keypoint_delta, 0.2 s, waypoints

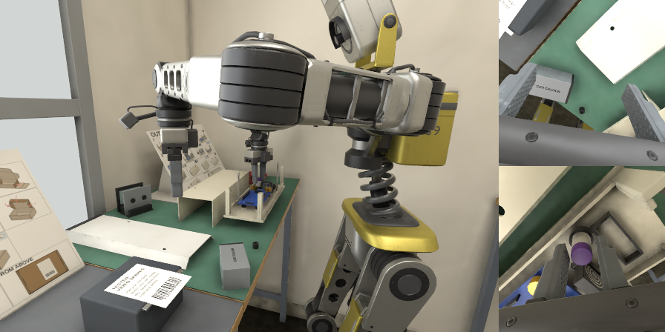R 41 286 991, 1 100 -1, 73 0 68, 29. L -150 164 529, 0 100 0, -25 0 97, 92. Base. Camera 368, 0 23 97, 100 -2 0

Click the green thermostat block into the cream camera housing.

R500475500500501500500501500 L500500500 B500500500
